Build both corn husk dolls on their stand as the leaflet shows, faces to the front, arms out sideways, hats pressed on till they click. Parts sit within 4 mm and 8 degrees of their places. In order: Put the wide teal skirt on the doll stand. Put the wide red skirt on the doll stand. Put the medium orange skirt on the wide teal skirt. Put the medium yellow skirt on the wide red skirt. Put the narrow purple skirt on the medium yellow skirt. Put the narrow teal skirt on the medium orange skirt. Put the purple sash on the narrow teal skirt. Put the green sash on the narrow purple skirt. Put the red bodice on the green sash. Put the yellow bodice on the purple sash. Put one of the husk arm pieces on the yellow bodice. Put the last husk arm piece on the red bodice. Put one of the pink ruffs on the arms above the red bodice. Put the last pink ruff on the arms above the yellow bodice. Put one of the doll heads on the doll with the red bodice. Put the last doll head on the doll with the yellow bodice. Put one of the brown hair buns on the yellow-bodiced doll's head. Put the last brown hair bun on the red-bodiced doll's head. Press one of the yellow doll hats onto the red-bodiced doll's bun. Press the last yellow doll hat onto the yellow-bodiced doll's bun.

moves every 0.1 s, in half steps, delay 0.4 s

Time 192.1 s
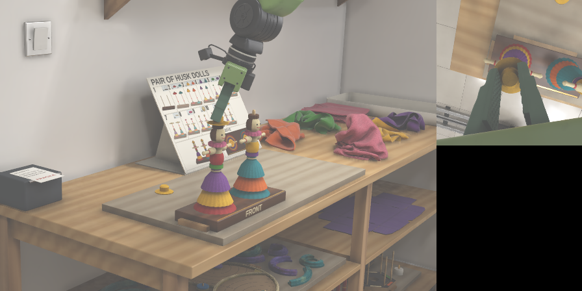C514 R500587655466594504509499600022e596448614

hold
R498484499497500500500
R494472501494502501500
R478476508493502502500
R456494516492502501500
R446514528492502501500
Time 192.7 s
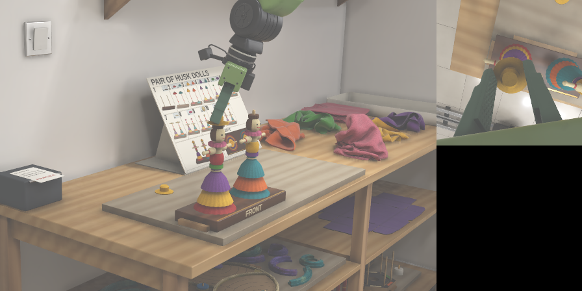C514 R500587655466594504509499600036e596448614

R446528541494502501500
R450544555
R454560563
R459566570500500500500
R465568572
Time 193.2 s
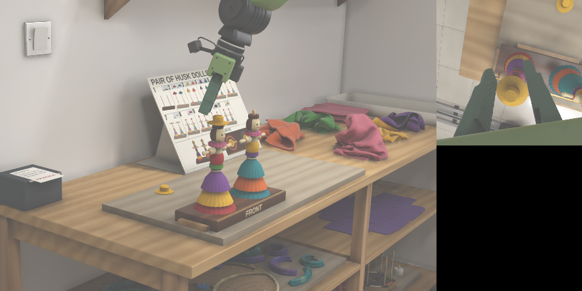C514 R492584658466594498511506599036e594452617

R465572572502500501500
R465574569504498501500
R464574566506498502500
R464576566506500502500
R466576565506500502500
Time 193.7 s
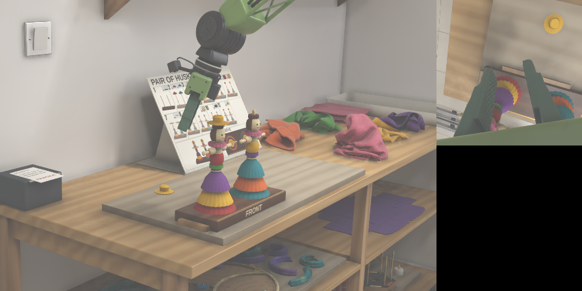C514 R480599675466594497512507599036e585476628

R468578562506498502500
R475572550504498501500
R482564535504500501500
R489550520504500501500
R495534509
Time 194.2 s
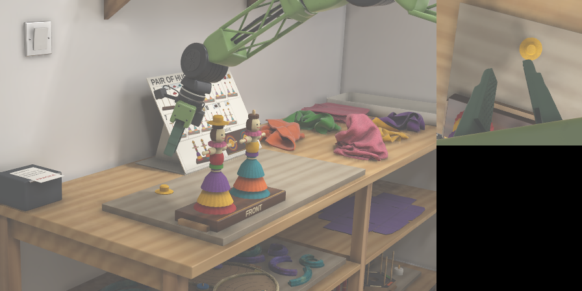C514 R471619693466594500510504599036e579505638

R500518503
hold
hold
hold
R498518499
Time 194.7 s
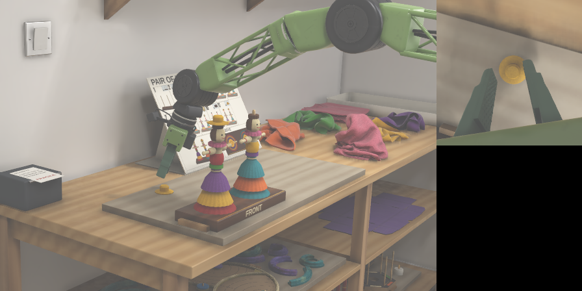C514 R467634701466594502509501600036e577527642

R500534500
R500540500
R500530500
R500518500
R500512500
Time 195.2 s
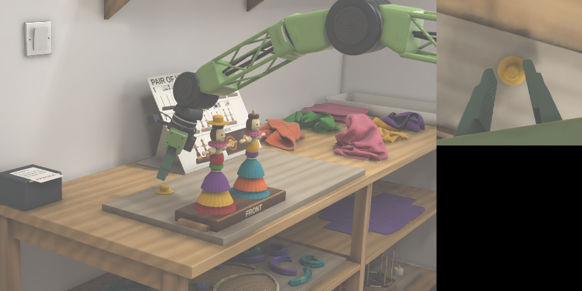C514 R467636701466594503509500600036e577528642

hold
R500502500
R500502500501500498480
R500500500
hold
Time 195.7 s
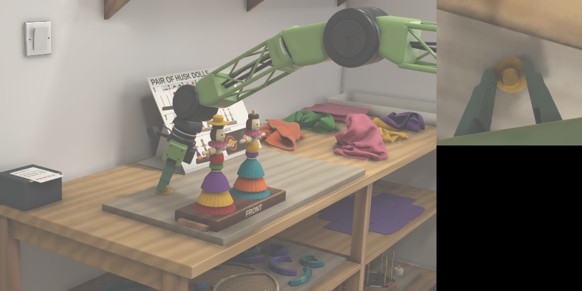C514 R467643701466594503509500600036e576534643

hold
hold
hold
hold
hold
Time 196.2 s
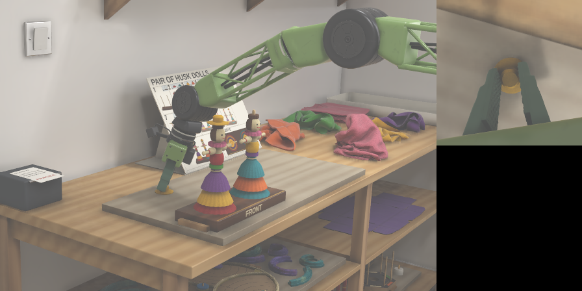C514 R467643701466594503509500600023e576534642

R500482500502498501500
R502462501
R508438499502498501500
R517426498503496500500
R529410495503496500500
R538402495503496500500
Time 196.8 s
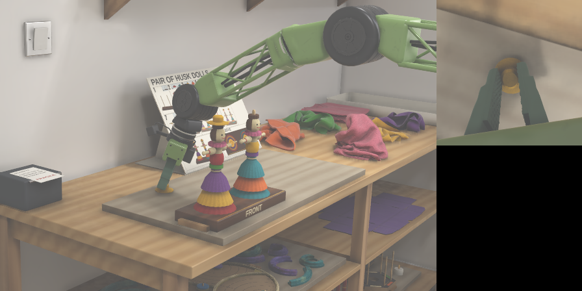C514 R467641701466594504508499600021e576533642

R545404492503496500500
R550408489503496500500
R554410487
R558410485
R564416485501500498500
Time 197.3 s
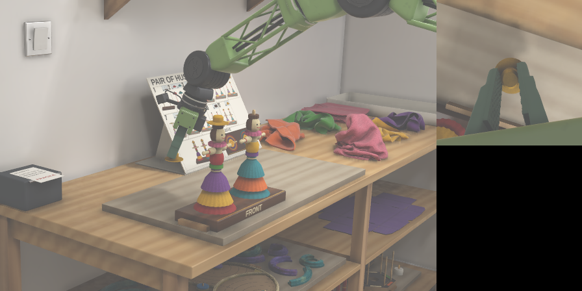C514 R474619700465593505505496600021e580508641

R568420483
R574426478500502497500
R579436476498504499500
R585446471497504500500
R589458469496504499500
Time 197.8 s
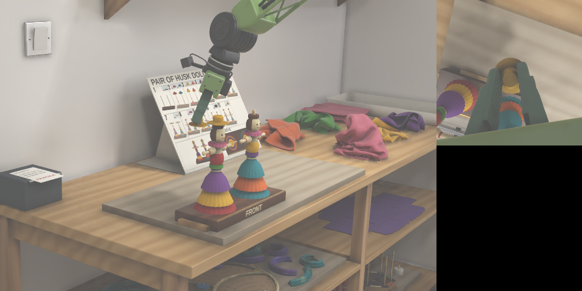C514 R488597697464593506504495600021e591477638

R582478469495504496500
R569494471494502495500
R549508481493502497500
R530512488494502498500
R513512493
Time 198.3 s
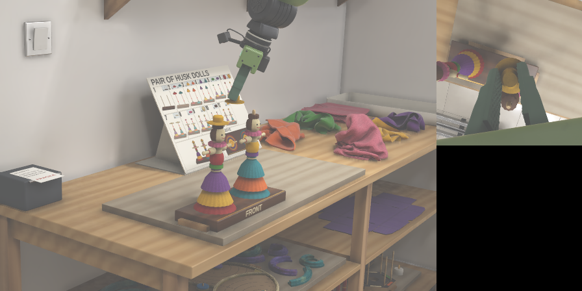C514 R512580689464593507508496600021e605450633

hold
hold
hold
hold
hold
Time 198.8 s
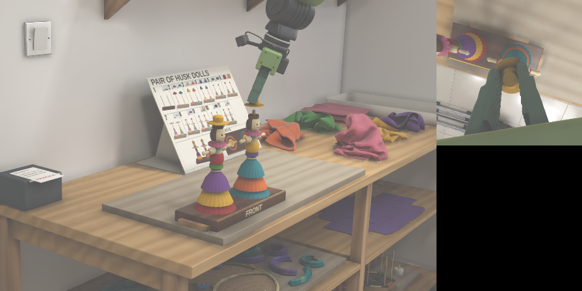C514 R521582685466594503509500600021e611444632

R500508500
R500514500
R499516502
R499514502
R500512500
R500512500
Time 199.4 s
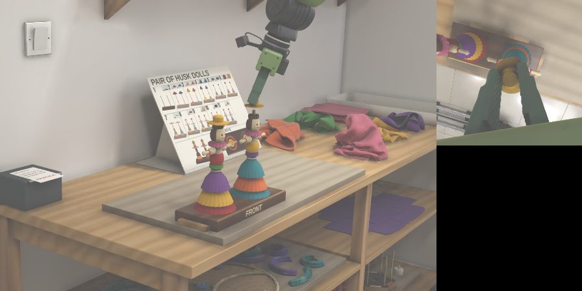C514 R521583685467594503509500600022e610444632

R500510500
R500510500
R500508500
R500510500
hold
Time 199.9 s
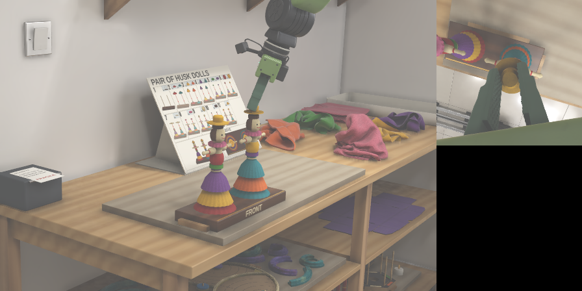C514 R521586685466594503509500600022e609446633

hold
R500504500
R500500500
R500498500
R500496500
hold
hold
R500500500
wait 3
R500500500500500500514
hold
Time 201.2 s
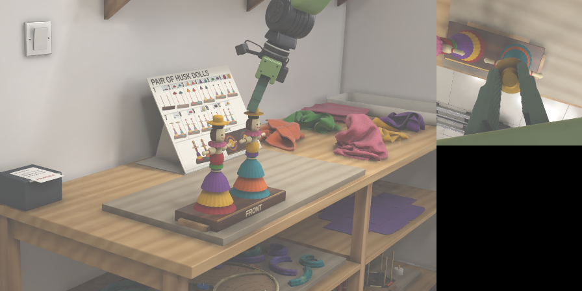C514 R521587685466594503509500600022e609447633

hold
hold
hold
hold
R507482498498502499500
R515462494498502496500
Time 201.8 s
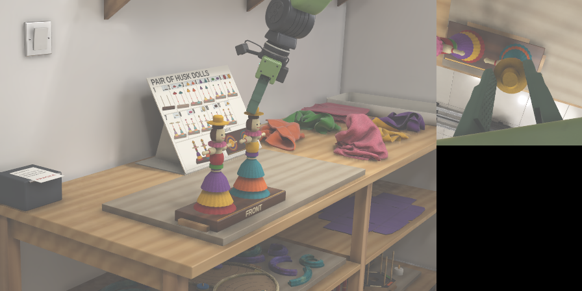C514 R521587685466594503509500600036e609447633

R534448481498504493500
R549450468497508487523
R564448456495510483500
R573446451497512482540
R571450454498510483532
R560458461500508484540
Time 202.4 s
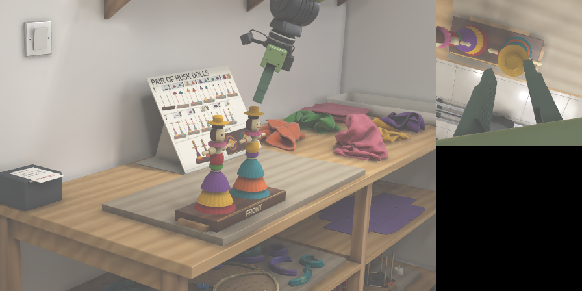C514 R526579683470595503512501599036e612441631

R543470473499506489526
R528480481499504492500
R515490491
hold
R500500500498500499500
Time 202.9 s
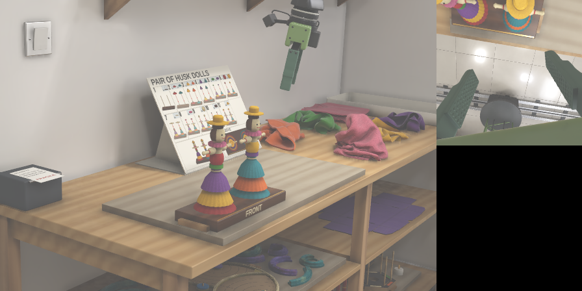C514 R543566671484599504521500598099e622426621

hold
hold
hold
hold
hold
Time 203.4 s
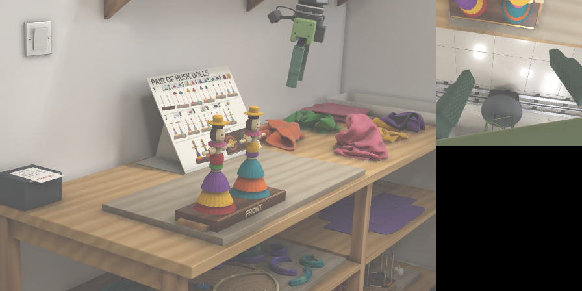C514 R546564670486599503522500598103e624423618

hold
hold
hold
hold
hold
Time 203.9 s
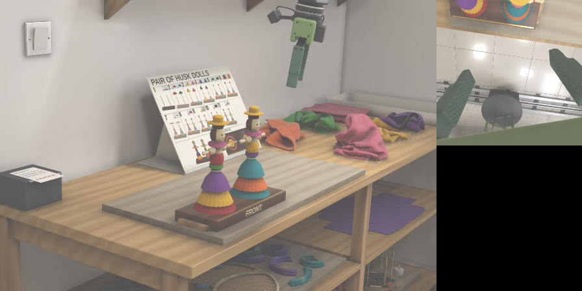C514 R546564670487599503522500598103e624423618

hold
hold
hold
hold
hold
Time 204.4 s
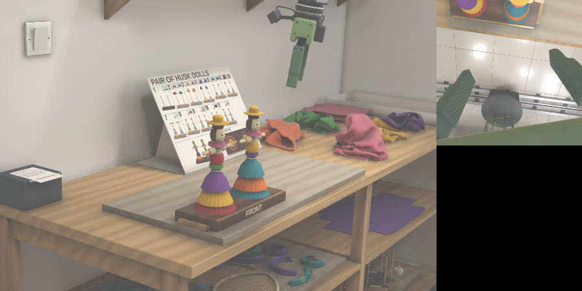C514 R546564670487599503522500598103e624423618

done
